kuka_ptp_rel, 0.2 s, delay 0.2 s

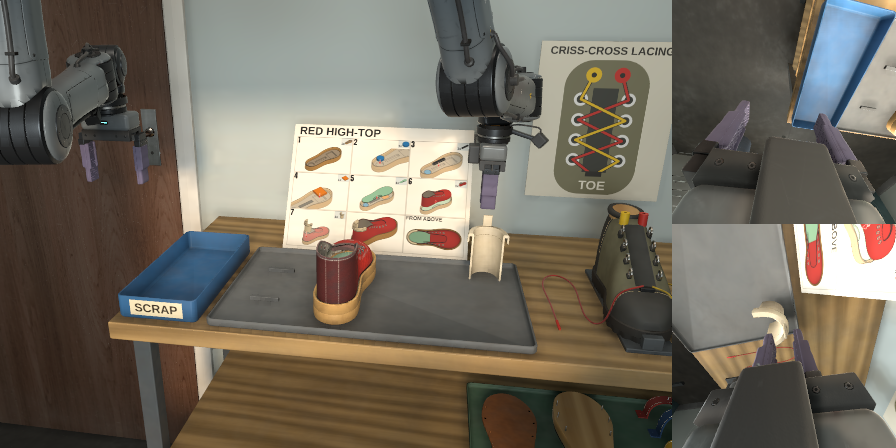R joints 23 12 15 59 -45 -83 -62, 525 -388 163, -1 0 -100, 100 -3 -1, 27. L joints -9 -2 13 111 2 -101 -15, 366 328 226, 0 0 -100, 0 -100 0, 94. Torso joints 770. Base. Camera -682 -280 548, 92 16 -35, 17 -99 0

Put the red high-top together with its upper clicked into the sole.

R: PTP_REL {A1 0.03, A2 0.21, A3 -0.50, A4 -0.54, A5 0.31, A6 0.63, A7 -0.12}
